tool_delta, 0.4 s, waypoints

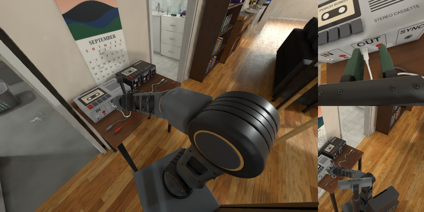R -216 403 414, -64 52 57, 70 7 71, 30. Base. Camera 488, 0 73 68, 100 0 0

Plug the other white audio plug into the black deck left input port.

R518611501455494528500 B500500500
